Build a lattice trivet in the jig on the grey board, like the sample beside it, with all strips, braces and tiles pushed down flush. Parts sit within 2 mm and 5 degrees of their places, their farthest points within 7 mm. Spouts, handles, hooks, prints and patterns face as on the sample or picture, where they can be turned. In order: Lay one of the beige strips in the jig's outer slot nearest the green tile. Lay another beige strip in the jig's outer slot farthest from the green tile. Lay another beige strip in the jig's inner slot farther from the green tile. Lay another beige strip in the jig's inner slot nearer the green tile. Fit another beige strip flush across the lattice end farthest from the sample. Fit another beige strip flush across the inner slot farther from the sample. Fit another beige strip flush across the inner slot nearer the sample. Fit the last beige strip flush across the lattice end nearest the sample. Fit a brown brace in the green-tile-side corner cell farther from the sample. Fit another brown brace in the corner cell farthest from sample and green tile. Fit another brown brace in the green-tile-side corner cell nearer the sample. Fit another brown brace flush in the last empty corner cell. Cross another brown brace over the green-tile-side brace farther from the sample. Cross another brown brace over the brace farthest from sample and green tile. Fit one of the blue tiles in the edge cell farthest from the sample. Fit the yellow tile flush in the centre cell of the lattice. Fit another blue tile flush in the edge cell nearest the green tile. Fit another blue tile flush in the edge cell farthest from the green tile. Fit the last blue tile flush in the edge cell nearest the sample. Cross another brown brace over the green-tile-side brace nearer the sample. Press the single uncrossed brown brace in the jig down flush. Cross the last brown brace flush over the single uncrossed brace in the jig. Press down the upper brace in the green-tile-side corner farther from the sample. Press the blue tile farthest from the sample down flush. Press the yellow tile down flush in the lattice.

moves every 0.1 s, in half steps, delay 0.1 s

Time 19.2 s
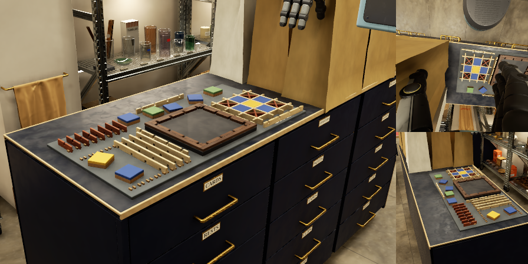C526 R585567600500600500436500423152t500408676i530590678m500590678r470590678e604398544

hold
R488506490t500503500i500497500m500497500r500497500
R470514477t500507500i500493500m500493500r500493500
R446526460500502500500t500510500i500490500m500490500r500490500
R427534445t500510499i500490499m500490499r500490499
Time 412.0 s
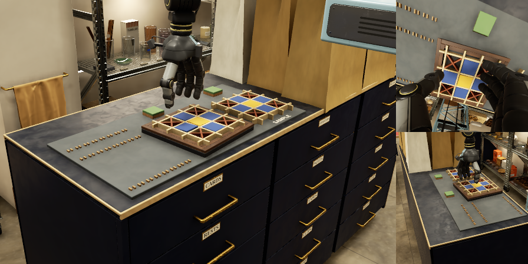C526 R490615556498600496550504587088t500444676i530555678m500555678r470555679e516440520

R517488556503560496500t500488500i500512500m500511500r500511500
R518486558503560496500t500488500i500511500m500511500r500512500
R517486556503560496500t500487500i500511500m500511500r500512500
R516486553502556499500t500488499i500511499m500512499r500511499
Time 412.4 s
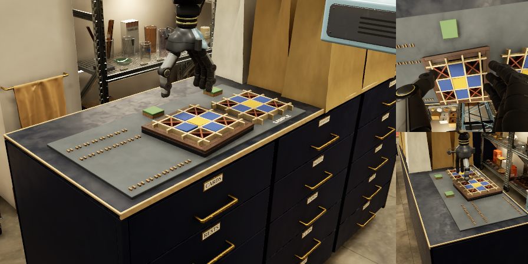C526 R494612569499600499585501553119t500428676i530571679m500570679r470571679e514442517

R513490543502546499500
R513492534502536499500t500494500
R506496517501520497500t500497500i500502500r500502500
hold
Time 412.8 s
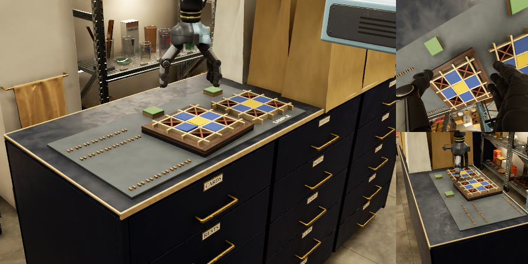C526 R496610576500600500596500528136t500420676i530578678m500578678r470578678e513443516

hold
R499500503
R499500498501498502500t500503500i500498500m500497500r500498500
R497502481501492502500t500507500i500494500m500494500r500495500
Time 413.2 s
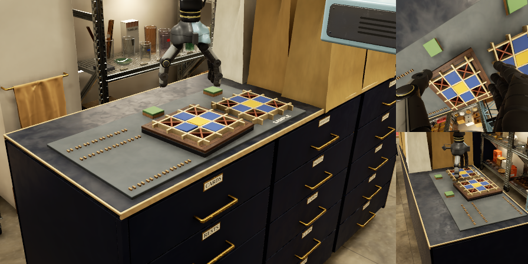C526 R496611576500600500596500529135t500420676i530578678m500578678r470578678e512444516

R496504462500484500500t500510500i500491500m500491500r500491500
R495506451500480500500t500510500i500490500m500489500r500490500e500492482
R493508447498478501500t500508500i500489500m500489500r500489500e501490484
R493508447499478503500t500506500i500489500m500489500r500489500
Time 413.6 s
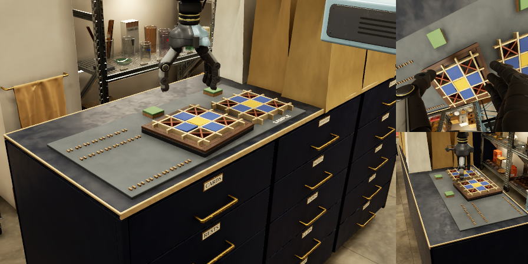C526 R495612567499600500591501541113t500430676i530567678m500566678r470567678e513442514

R493506447499480503500t500505500i500489500m500489500r500489500
R493506447498480501500t500506500i500489500m500488500r500489500
R493508447498478501500t500508500i500488500m500488500r500488500
R492508448498478501500t500509500i500488500m500488500r500488500
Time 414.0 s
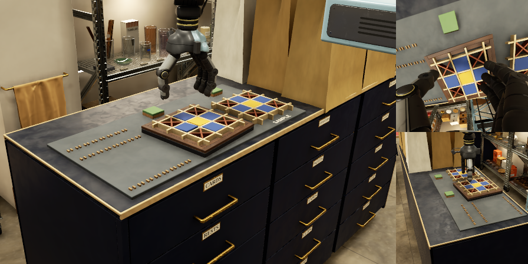C526 R494613557498600499584502554093t500436676i530553678m500552678r470554678e514439512

R493506450498480501500t500510500i500488500m500489500r500488500
R493506447498480501500t500510500i500489500m500489500r500488500
R493510447499478503500t500510500i500495500m500495500r500495500
R492512448499478503500t500510500i500495500m500496500r500495500
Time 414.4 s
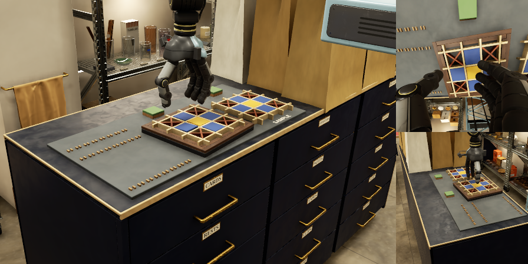C526 R492615546498600498575503566070t500447676i530541678m500540678r470540678e514438511

R495514451498478501500t500510500
R495516451498478501500t500501500i500499500m500500501r500499500
R494522454498480501500t500505499i500496500m500496500r500496500
R494528465500488500500t500502500i500499500m500499500r500499500
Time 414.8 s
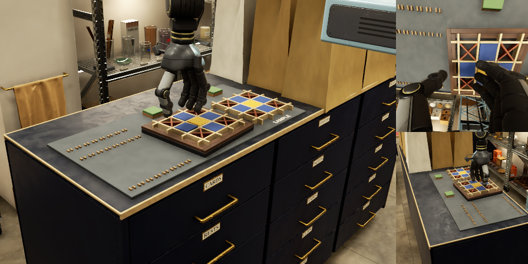C526 R491618536497600497564504577062t500454676i530538678m500539678r470538678e514439510

R496532475t500505500
R497522486t500501500
Rt500508498i500496499m500496499r500496499
Rt500501500i500501500m500501500r500501500
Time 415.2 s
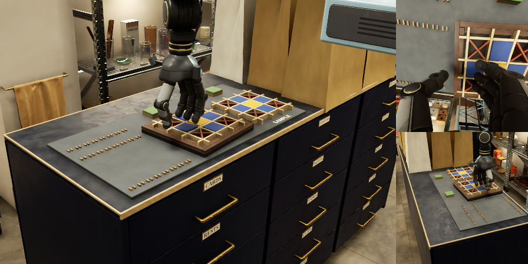C526 R490623532498600497562504578056t500458675i530537678m500537678r470537678e512442510

Rt500502500i500499500m500499500r500499500
R498500501i500502501m500502501r500502501
R488502508
R481504516r500501500
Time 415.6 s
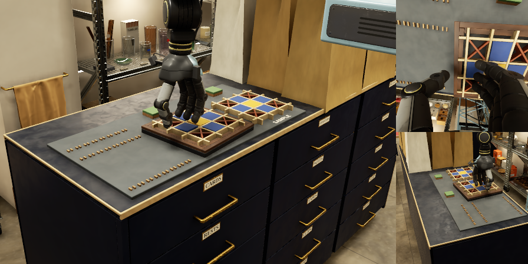C526 R489623533497600497562504578055t500460675i530537678m500538678r470537678e511442510

R484516513
R494528505
R500526500
R500516500
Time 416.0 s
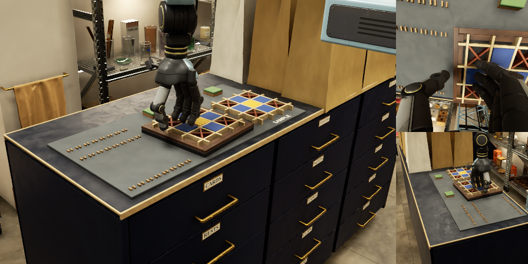C526 R487627535498600497562504578055t500460675i530538678m500538678r470538678e509446511

R500512500
R500514500r500501500
R500518500i500501500
R500520500
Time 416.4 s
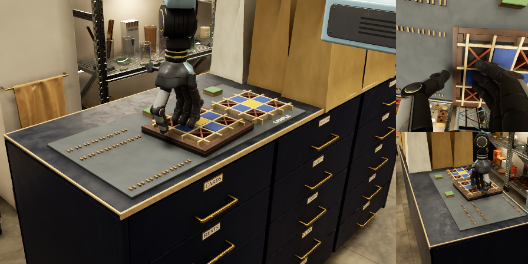C526 R487628535498600498563503578054t500460675i530537678m500537678r470537677e508448511

hold
hold
Ri500503500m500502501r500503501
Ri500504501r500504502
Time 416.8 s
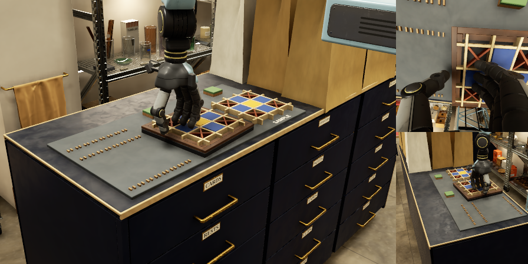C526 R487629535499600499563502578054t500460675i530536677m500537677r470536677e508448509

hold
Rm500502501r500504502
R500514500i500504501m500502502r500505502
R503494501
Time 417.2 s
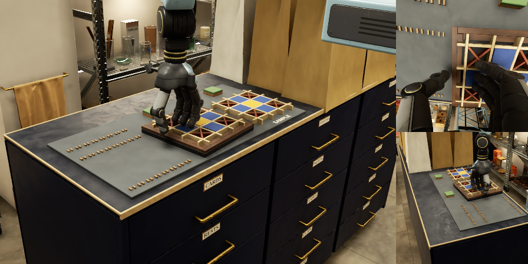C526 R487628535499600499562502578055t500460675i530537677m500538677r470537677e507449508

R510474506i500504501m500503502r500505502
R531466525496500505500i500501501m500501501r500502501
R552470541i500499500m500499499r500498499
R556484543i500498500r500497499
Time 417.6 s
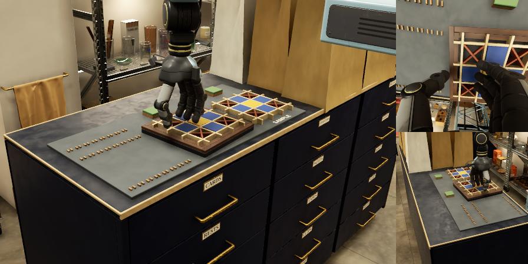C526 R493623539497600497562504578057t500460675i530540679m500540679r470541679e514442517

R544496534
R522500518
R510500506
hold
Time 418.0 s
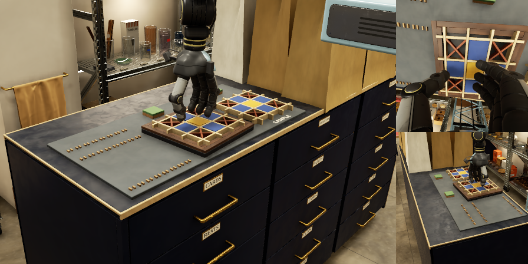C526 R498623544497600496562505578056t500460675i530539678m500538678r470539678e518441525

hold
R511502490
R520506481
R519518484
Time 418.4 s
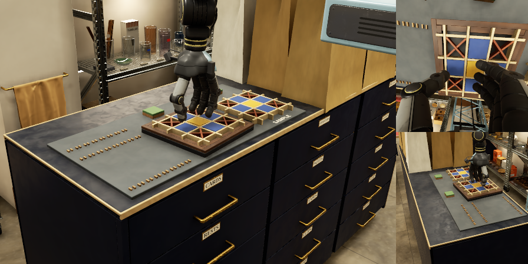C526 R500623542497600496562505578056t500460675i530539678m500538678r470539678e518441525

R508528494
R502528499
R498518501
R500512500
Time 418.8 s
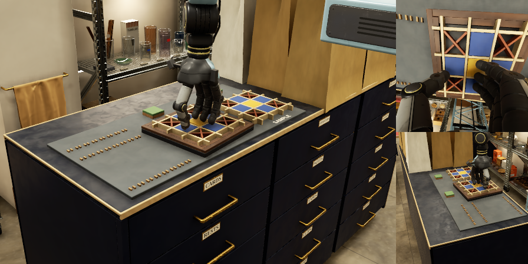C526 R501628541497600496562505578056t500460675i530539678m500538678r470538678e518444530

R500514500
R500518500
R499520498i500501500
R499520498498500501500
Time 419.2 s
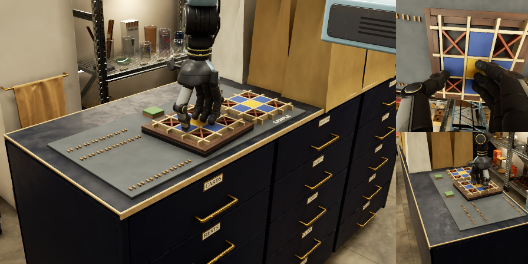C526 R502628541498600498562503578054t500460675i530537677m500537677r470537677e517445528

Ri500502501r500502502
Rr500503502
Rm500502502
Ri500503501
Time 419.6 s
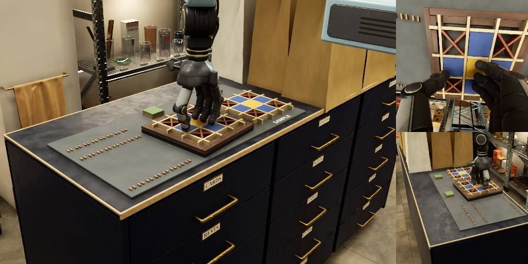C526 R502629541499600499562502578054t500460675i530537677m500537677r470536677e515446526

Ri500503501r500504502
R499516498t500498500i500506502m500505502r500507502
R499496498t500494500i500510502m500509502r500511502
R499474503496502505500t500491501i500515502m500514502r500516502
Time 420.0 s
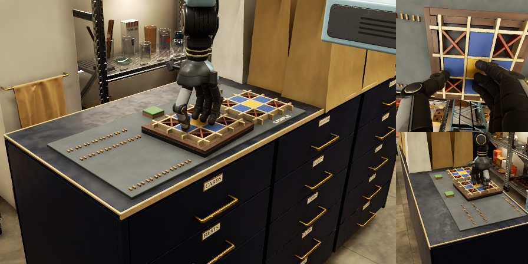C526 R501628541499600498562502578056t500459675i530538678m500538678r470538678e515445525

R498450523497514504500t500489500i500516500m500515500r500516500
R495436543498528501500t500488500i500510499r500510499
R489448562500536500500t500488500i500508499m500508499r500507499
R486466574501538497500t500488500i500507499m500508499r500507499
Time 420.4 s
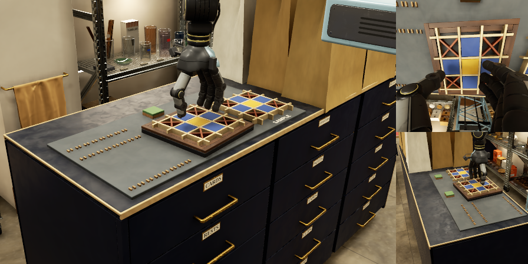C526 R500618548497600498574503567086t500446676i530555679m500555679r470556678e518438521

R487476585501538497500t500488500i500509499m500510499r500509499
R487478585501538497500t500487500i500511500m500511500r500511500
R486480583504538498500t500486500i500512500m500512500r500511500
R486482579504536498500t500489500i500511500m500511500r500511500
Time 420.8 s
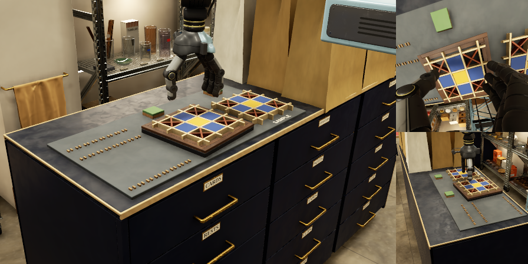C526 R498613564499600498588502547109t500433676i530566678m500566678r470566678e516439517

R489484566501530497500t500489500i500511500m500511500r500511500
R492488551501522497500t500491500
R497494529502512499500t500492500
Rt500496500
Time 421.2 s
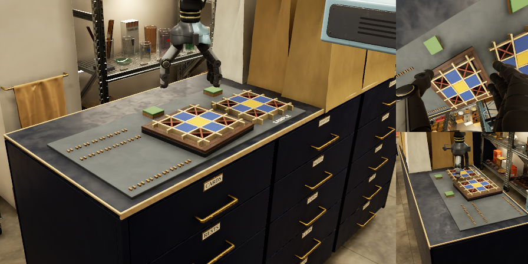C526 R496611576500600499596500529135t500420676i530578678m500578678r470578678e512444516

Rt500499500
hold
hold
hold
